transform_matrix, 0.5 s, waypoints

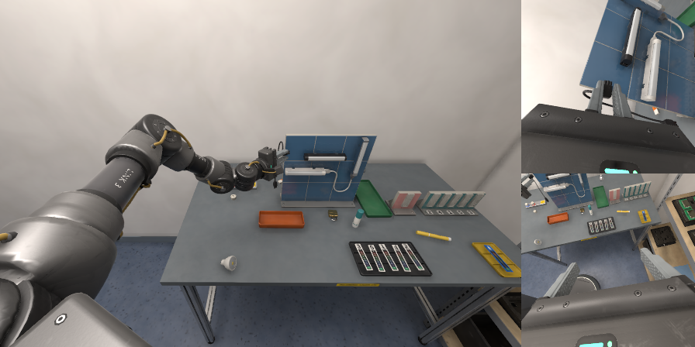R 297 -396 579, 65 19 -73, 39 -91 11, 110. L 789 265 317, 96 -29 -5, -8 -12 -99, 17. Base. Head 26 37. Camera 128 39 745, 72 36 -60, 45 -90 0
right matrix: 0.647 0.392 0.654 0.297 0.360 -0.913 0.192 -0.396 0.673 0.111 -0.732 0.579; gripper: 0.110
left matrix: -0.280 -0.083 0.956 0.789 -0.950 -0.117 -0.288 0.265 0.136 -0.990 -0.046 0.317; gripper: 0.017
base: 0.000 0.000 0.000
head: 0.462 0.642

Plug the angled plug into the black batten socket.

right matrix: 0.647 0.392 0.654 0.297 0.359 -0.913 0.192 -0.397 0.673 0.111 -0.731 0.578
left matrix: -0.441 0.004 0.898 0.838 -0.898 -0.008 -0.441 0.236 0.005 -1.000 0.008 0.281; gripper: 0.000
